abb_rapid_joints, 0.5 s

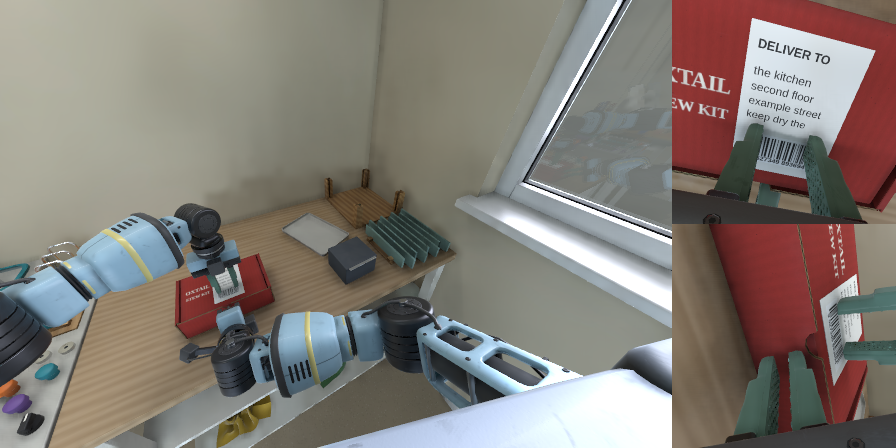R joints 64 -7 -95 79 -5 -71 -3, 471 179 907, 83 26 -50, 47 15 87, 10. L joints 83 28 -81 69 81 -89 58, 542 203 942, -9 -3 -100, 31 -95 0, 34. Torso joints 511. Base. Camera 106 -17 1450, 78 -15 -61, -19 -98 0
T_ROB_R: MoveAbsJ [63.6,-7.5,-95.2,78.7,-5.2,-71.5,-3.4], vmax, fine, tool0;
T_ROB_R: g_MoveTo 10.0;
T_ROB_L: MoveAbsJ [83.4,28.1,-81.0,68.6,81.3,-89.5,57.5], vmax, fine, tool0;
T_ROB_L: g_MoveTo 33.7;
Set_torso [511.2];
Set_base [0.0,0.0,0.0];

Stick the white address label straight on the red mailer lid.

T_ROB_R: MoveAbsJ [63.6,-7.5,-95.2,78.5,-5.2,-71.3,-3.4], vmax, fine, tool0;
T_ROB_R: g_MoveTo 10.2;
T_ROB_L: MoveAbsJ [81.9,31.4,-80.7,78.4,81.0,-90.2,63.8], vmax, fine, tool0;
